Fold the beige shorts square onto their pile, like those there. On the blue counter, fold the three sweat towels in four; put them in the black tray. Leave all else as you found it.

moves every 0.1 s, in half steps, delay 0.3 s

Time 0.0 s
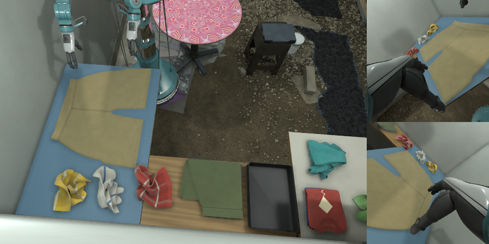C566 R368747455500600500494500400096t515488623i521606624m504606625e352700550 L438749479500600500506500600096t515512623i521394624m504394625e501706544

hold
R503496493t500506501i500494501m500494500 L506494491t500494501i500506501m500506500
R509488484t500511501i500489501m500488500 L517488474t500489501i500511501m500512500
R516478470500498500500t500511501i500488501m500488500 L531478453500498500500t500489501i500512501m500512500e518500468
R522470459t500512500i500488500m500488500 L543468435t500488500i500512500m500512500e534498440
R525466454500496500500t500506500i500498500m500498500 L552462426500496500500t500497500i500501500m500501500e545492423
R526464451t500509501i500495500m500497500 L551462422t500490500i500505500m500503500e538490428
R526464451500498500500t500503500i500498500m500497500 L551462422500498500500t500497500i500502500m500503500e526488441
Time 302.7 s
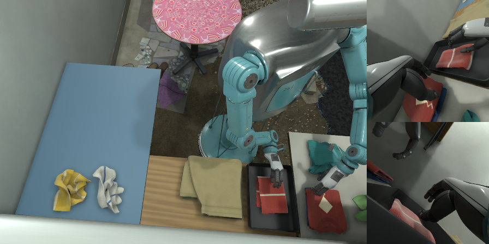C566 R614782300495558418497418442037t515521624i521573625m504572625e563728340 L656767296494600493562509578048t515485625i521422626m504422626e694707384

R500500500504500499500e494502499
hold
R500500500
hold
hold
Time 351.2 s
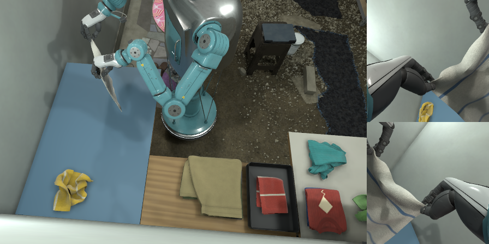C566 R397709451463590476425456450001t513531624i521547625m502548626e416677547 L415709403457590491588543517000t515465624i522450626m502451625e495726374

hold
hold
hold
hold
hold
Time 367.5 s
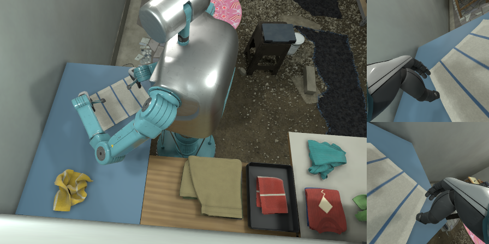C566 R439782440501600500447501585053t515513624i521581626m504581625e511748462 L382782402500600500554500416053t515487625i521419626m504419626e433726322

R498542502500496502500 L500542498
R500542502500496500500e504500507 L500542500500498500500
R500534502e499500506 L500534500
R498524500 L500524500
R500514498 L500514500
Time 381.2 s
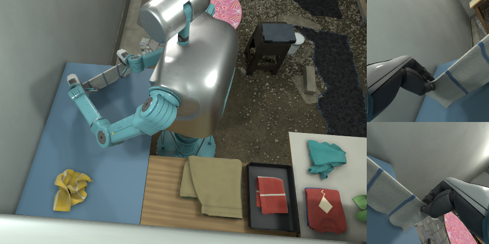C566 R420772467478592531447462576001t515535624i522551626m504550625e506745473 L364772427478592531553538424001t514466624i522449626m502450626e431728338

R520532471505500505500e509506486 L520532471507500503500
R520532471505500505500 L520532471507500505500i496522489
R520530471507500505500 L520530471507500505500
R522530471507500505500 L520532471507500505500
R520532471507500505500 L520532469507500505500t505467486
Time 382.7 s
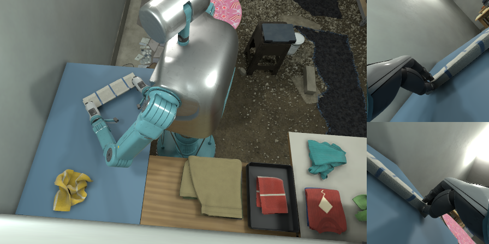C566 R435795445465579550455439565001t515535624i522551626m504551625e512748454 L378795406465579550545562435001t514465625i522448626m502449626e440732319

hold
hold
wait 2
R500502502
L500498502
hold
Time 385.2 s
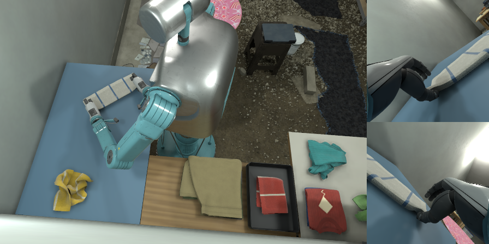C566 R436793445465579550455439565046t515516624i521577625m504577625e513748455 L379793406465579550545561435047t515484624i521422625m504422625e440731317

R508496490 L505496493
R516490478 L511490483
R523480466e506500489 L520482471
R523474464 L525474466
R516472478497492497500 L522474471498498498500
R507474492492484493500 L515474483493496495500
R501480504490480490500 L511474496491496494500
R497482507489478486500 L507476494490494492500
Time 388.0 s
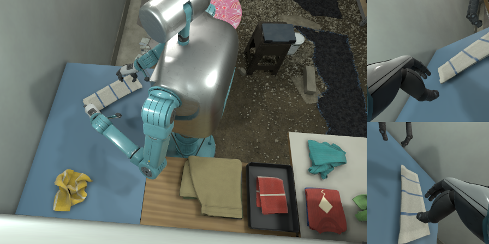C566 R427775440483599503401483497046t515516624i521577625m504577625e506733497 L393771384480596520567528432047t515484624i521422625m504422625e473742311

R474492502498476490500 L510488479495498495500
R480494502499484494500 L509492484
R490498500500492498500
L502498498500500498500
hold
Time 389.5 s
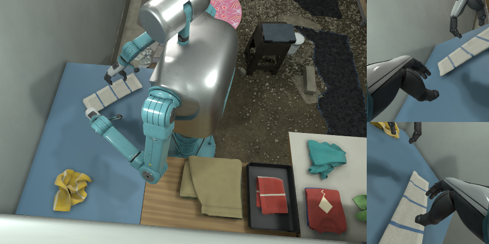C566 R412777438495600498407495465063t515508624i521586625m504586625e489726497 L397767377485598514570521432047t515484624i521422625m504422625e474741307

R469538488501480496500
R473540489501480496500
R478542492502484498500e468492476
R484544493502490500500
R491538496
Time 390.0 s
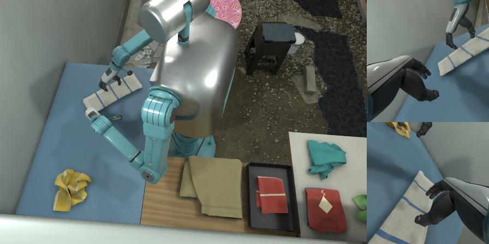C566 R404787435500600499414500450064t515507624i521586625m504586625e479724490 L397767377485598514570521432047t515484624i521422625m504422625e474741307

R495528497500496500500
R498514500
hold
R500502500
hold
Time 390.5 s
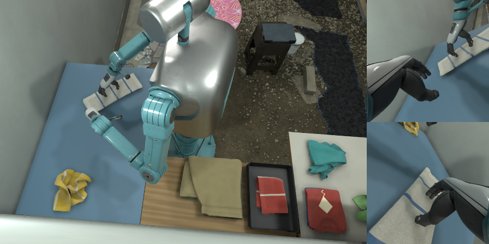C566 R400797434501600500418501443064t515507624i521586625m504586625e476724485 L397767377485598514570521432047t515484624i521422625m504422625e474741307

R500500500
hold
hold
R500498500
hold
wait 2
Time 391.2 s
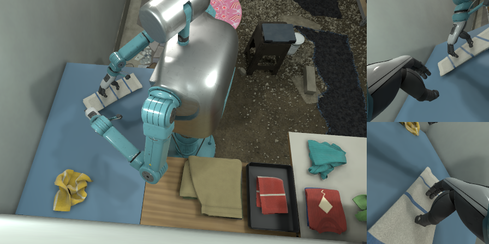C566 R400797434501600500418501443064t515507624i521586625m504586625e476724485 L397767377485598514570521432047t515484624i521422625m504422625e474741307

R500502500
R500504500
R500508498
R500508498
R500508500
R502508500
hold
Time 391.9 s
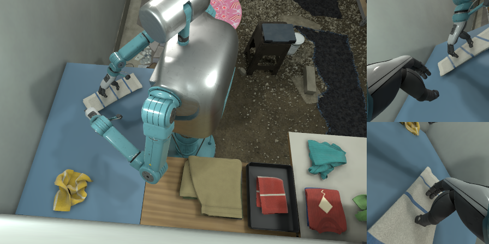C566 R400798434501600500418501443064t515507624i521586625m504586625e476724485 L397767377485598514570521432047t515484624i521422625m504422625e474741307

hold
R500506500
Rt500501500
R502506500500500500500m500501501
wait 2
Rt500504500i500498500m500498500
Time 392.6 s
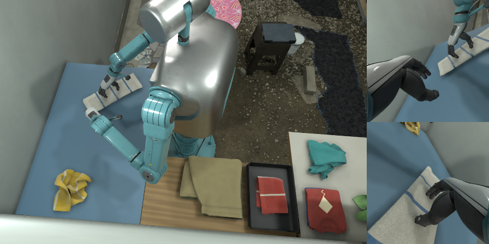C566 R400798434500600500418500443064t515507624i521586625m504586625e476724485 L397767377485598514570521432047t515484624i521422625m504422625e474741307

Rt500506500i500495500m500495500
hold
R502508500t500505500i500495500m500495500
R502508502t500505500i500495500m500495500
Ri500495500m500495500
Rt501505500i500495500m500495500
Ri500495500m500495500
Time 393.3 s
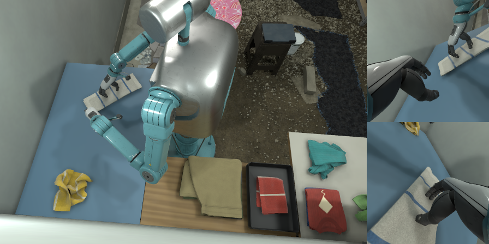C566 R400798433500600500418499443055t515511624i521581625m504581625e476725484 L397767377485598514570521432047t515484624i521422625m504422625e474741307

Rt500505500i500495500m500495500
Rt500505500i500495500m500495500
Ri500495500m500495500
Rt500505500i500495500m500495500
Rt500505500i500495500m500495500
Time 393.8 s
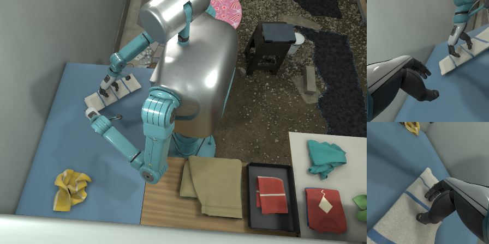C566 R400798433500600500418500443046t515514624i521575625m504575625e476725484 L397767377485598514570521432047t515484624i521422625m504422625e474741307

Ri500494500m500495500
Rt500505500i500494500m500495500
Rt501505500i500494500m500495500
Rt500505500i500493500m500495500
Rt500505500i500493499m500496500
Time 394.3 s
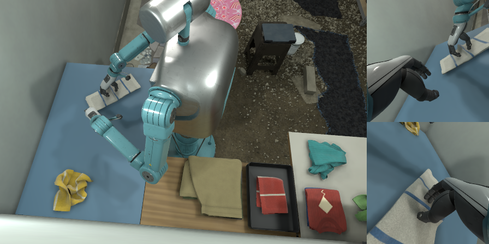C566 R400798433500600500418500443036t515518624i521570626m504568625e476725484 L397767377485598514570521432047t515484624i521422625m504422625e474741307

Rt500505500i500493499m500496500
Rt500506500i500493500m500496501
Rt500506500m500496501
Rt500507500i500494500m500495500
Rt500507500i500492500m500494500
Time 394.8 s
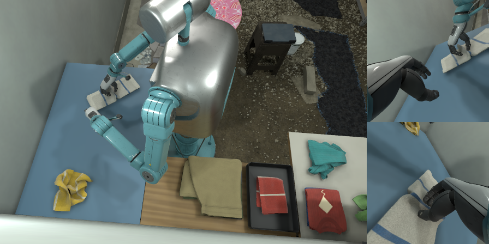C566 R400798433500600500418500443024t515523625i521561625m504561625e476725484 L397767377485598514570521432047t515484624i521422625m504422625e474741307

Rt500508499i500492499
Rt500503499i500491498m500494499
R502508502i500492497m500493499
Ri500497499
Rm500494500
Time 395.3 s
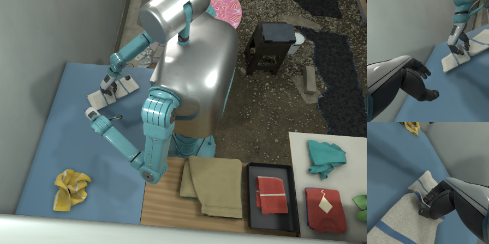C566 R400798433500600500418500443012t515527625i521553626m504555626e476724484 L397767377485598514570521432047t515484624i521422625m504422625e474741307

Rt501509499i500496499m500498499
R505510503t502521494i499489495m501494496
Rt503532489i498482491m501491494
Rt504534487i497479489m501489494
R502508502
Rm500490495
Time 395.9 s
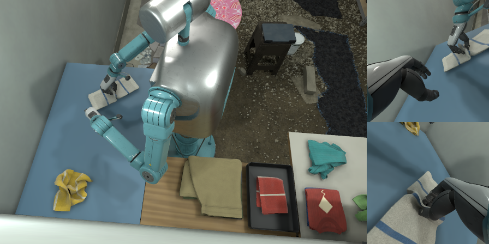C566 R400798433500600500418500443007t515527625i522548625m504550625e476725484 L397767377485598514570521432047t515484624i521422625m504422625e474741307

hold
Rt504532488m500490495
hold
Rt504533487
Rm500489494
hold
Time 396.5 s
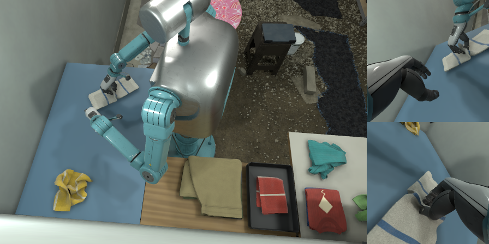C566 R400798433500600500418500443005t515529624i521548625m505550625e476725484 L397767377485598514570521432047t515484624i521422625m504422625e474741307

R502506502
Rm497490495
hold
R502508500
R500508502
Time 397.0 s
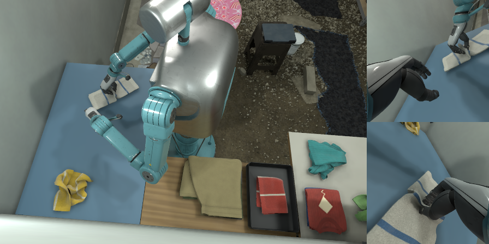C566 R400798434500600500418500443005t515529624i521548625m507549625e476725485 L397767377485598514570521432047t515484624i521422625m504422625e474741307

hold
hold
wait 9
R500494502
R501484504
R501470504
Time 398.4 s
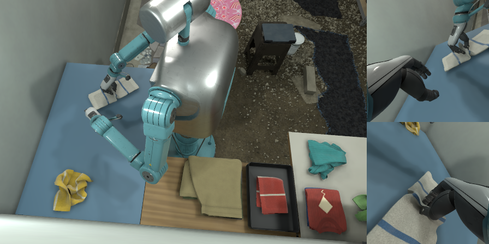C566 R400798433500600500418500443004t514529624i521548625m502549625e476725484 L397767377485598514570521432047t515484624i521422625m504422625e474741307

R501456504t505534487m503489494
R500448502
R500448500
R498448500500502500500
R498448500
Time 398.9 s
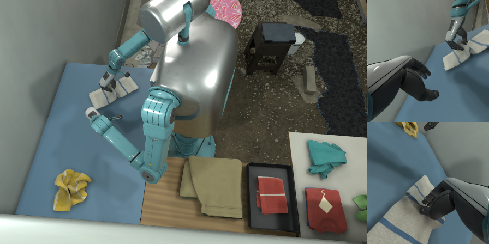C566 R401789434500600500418500443004t514529624i521548625m505550626e476722489 L397767377485598514570521432047t515484624i521422625m504422625e474741307

R498448500498504502500
R496448499497506505500
R493448497497506505500
R491450496497506505500
R489450494497506505500
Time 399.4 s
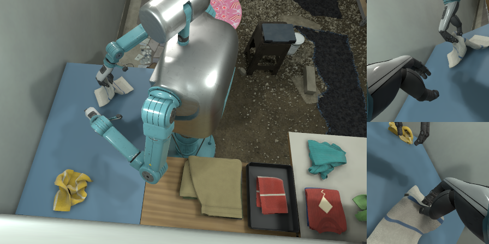C566 R400776434498600499416498446004t515529625i521548625m506550626e476719493 L397767377485598514570521432047t515484624i521422625m504422625e474741307

R486452493497506505500
R482454492495506507500e488486503
R477456489496508509500
R472462485494514511500
R467468480495518513500
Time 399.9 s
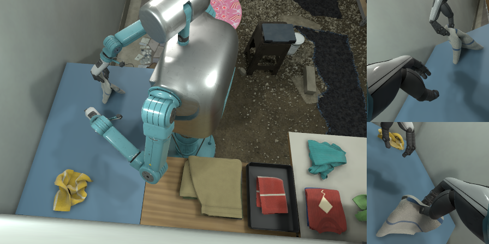C566 R396763432493600496413492451004t514530624i521548625m506550626e475716495 L397768377485598514570521432047t515484624i521422625m504422625e474741307

R464476477495518513500
R462482473494516511500
R462488473494514511500
R462492473496514511500
R467494478498512511500
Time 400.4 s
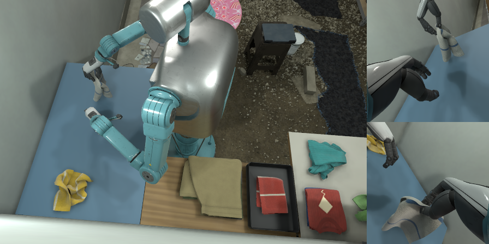C566 R387755427482598493409480464004t514530624i521548625m506551627e472717489 L397767377485598514570521432047t515484624i521422625m504422625e474741307

R476498483497508507500t505532487
R488500492499504504500
hold
hold
R500500500
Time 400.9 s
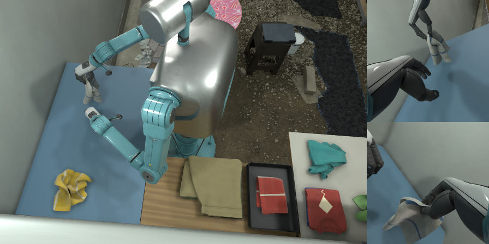C566 R380754422474596492408473473004t513531624i521548625m506551627e469719481 L397767377485598514570521432047t515484624i521422625m504422625e474741307

hold
hold
hold
hold
hold
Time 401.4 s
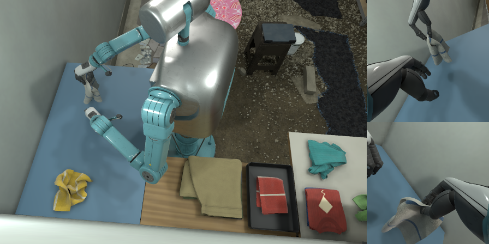C566 R379754422474596493408473473004t513531624i521548625m506551627e469719481 L397767377485598514570521432047t515484624i521422625m504422625e474741307

hold
hold
hold
hold
hold
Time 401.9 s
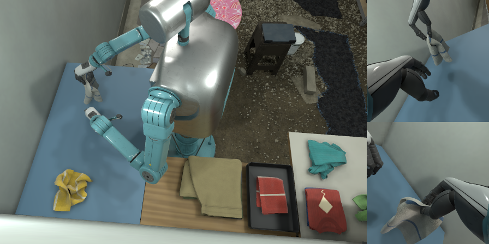C566 R379754422474596493408473473004t513531624i521548625m506551627e469719481 L397767377485598514570521432047t515484624i521422625m504422625e474741307

hold
hold
hold
hold
hold
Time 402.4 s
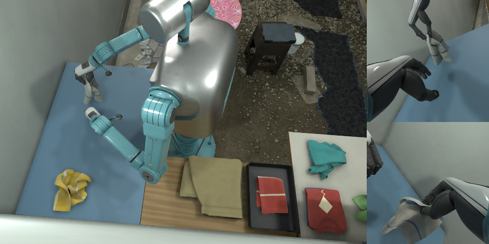C566 R379754422474596493408473473004t513531624i521548625m506551627e469719481 L397767377485598514570521432047t515484624i521422625m504422625e474741307

hold
hold
hold
hold
hold
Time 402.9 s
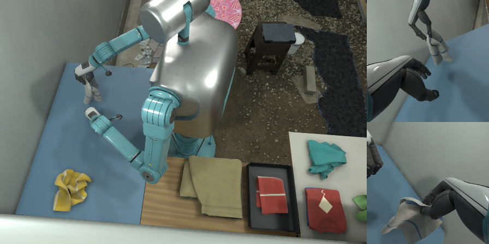C566 R379754422474596493408473473004t513531624i521548625m506551627e469719481 L397767377485598514570521432047t515484624i521422625m504422625e474741307

hold
hold
hold
hold
hold
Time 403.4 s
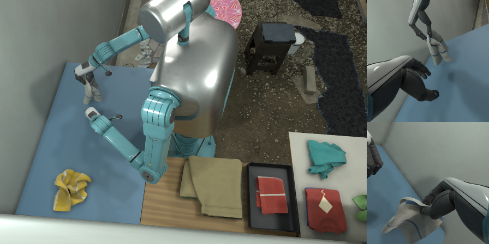C566 R379754422474596493408473473004t513531624i521548625m506551627e469719481 L397767377485598514570521432047t515484624i521422625m504422625e474741307

hold
hold
hold
hold
hold
R502508500498500502500
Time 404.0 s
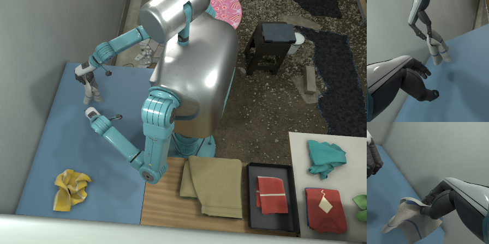C566 R379754422474596493408473473004t513531624i521548625m506551627e469719481 L397767377485598514570521432047t515484624i521422625m504422625e474741307

R502520500497500507500
R504532501496500511500
R507538503495500515500
R511538504494500518500
R515530505494500520500
R524522509494500520500
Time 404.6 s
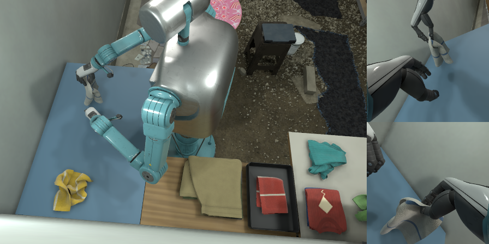C566 R380758422469595491409467473004t513531624i521548625m506551627e473724481 L397768377485598514570521432047t515484624i521422625m504422625e474741307

R534518515494500520500
R539518518494500520500
R541518518496500519500e565532509
R539520518496502517500
R536522517494502518500
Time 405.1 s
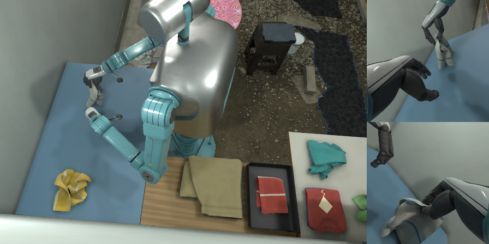C566 R385765424453587486416451475004t513531624i521549625m506552627e488734483 L397767377485598514570521432047t515484624i521422625m504422625e474741307

R536526517494500518500
R536526515496500517500
R534526515496500517500
R534528513496500517500
R535530513495500515500
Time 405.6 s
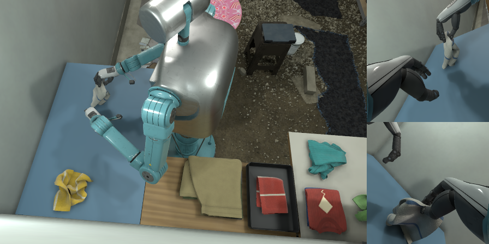C566 R395770429440578482425437478004t513531624i521549625m506552627e505742480 L397767377485598514570521432047t515484624i521422625m504422625e474741307

R535530513495500515500
R534530513497500513500
R531530512498500511500
R531532512496502511500
R531532510496502511500
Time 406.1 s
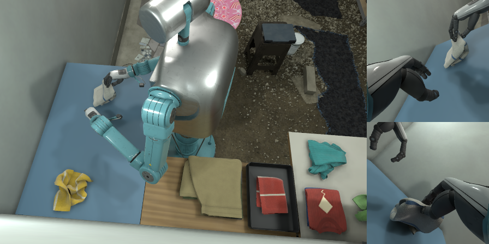C566 R404777432430568479435426481004t513531624i521549625m506552627e521748466 L397767377485598514570521432047t515484624i521422625m504422625e474741307

R531532510496500511500
R531530512496500511500
R531532512498500509500
R529530510499500506500
R522526508499500504500
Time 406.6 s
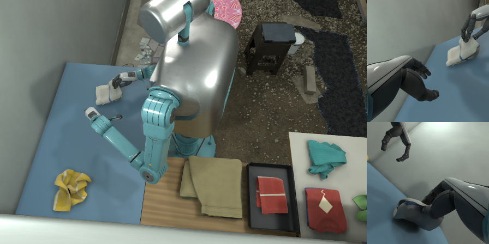C566 R412785435423560477442420483004t513532624i521549625m506552627e527749455 L397767377485598514570521432047t515484624i521422625m504422625e474741307

R517520504
R509510502
hold
R500500500500500502500
R500500500
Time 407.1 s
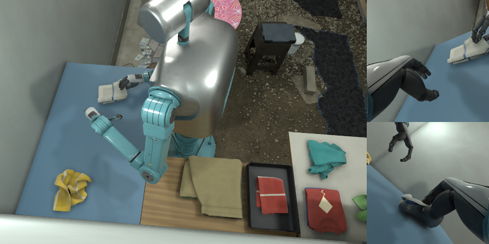C566 R418792437421556476446417484004t513532624i521549625m506552627e529749453 L397767377485598514570521432047t515484624i521422625m504422625e474741307

hold
hold
R500500500500500498500t505527490i498483492m499490494
R498500500501500496500t503510497i500501499m498504498
R500500500501500494500t502491500i500522501m498523500
R500500500501500494500t502484501i500526501m499523499
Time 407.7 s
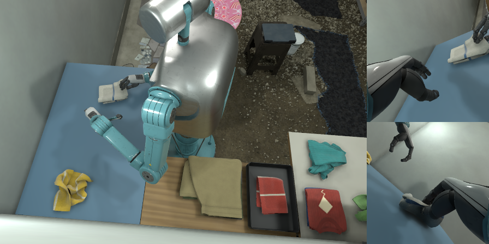C566 R418792437420556477446417484004t513532624i521549625m506552627e529749453 L397767377485598514570521432047t515484624i521422625m504422625e474741307

R500502500503500493500t502480501i499524499m499519498
R500500500503500493500t501488500i500514498m500510498
R500500502t500496500i500506499m500504499
R500500502501500496500i500502500
R500500500501500494500
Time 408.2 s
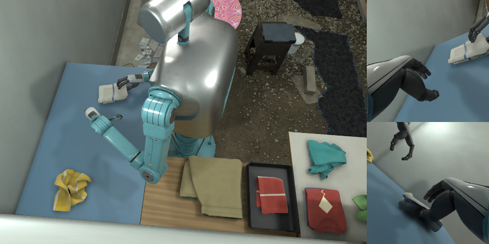C566 R418792437424561478441421483047t515515625i521577625m504577625e530749455 L397767377485598514570521432047t515484624i521422625m504422625e474741307

R500500500503500493500i500499500
R500502500503500493500
hold
R498500500501500496500
R498500502503500493500
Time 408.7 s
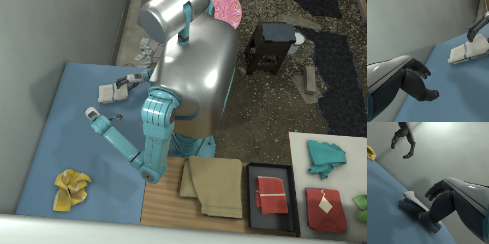C566 R418792438427565479438424482049t515515625i521579625m504579625e531748458 L397767377485598514570521432047t515484624i521422625m504422625e474741307

R500500500503500493500
R500500500501500496500
R500500500
R500500500500498498500
hold
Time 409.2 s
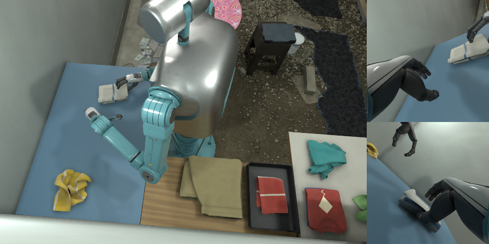C566 R418793438430569480434427481048t515515625i521578625m504579625e531748460 L397767377485598514570521432047t515484624i521422625m504422625e474741307

R500500500500500500500
hold
hold
hold
R505500503501500496500
